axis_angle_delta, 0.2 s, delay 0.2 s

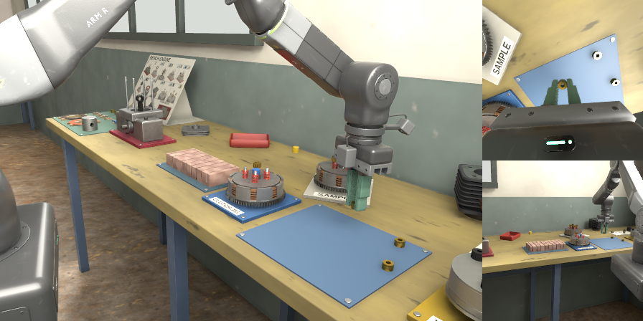R 698 -32 59, 0 0 -100, -6 -100 0, 17. Base. Camera 215 -562 360, 39 87 -31, 91 -41 2

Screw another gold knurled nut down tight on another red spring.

position: -2.1 4.3 1.2; rotation: 0.01 0.01 1.00 17.3; gripper: 0.0
base: 0.0 0.0 0.0
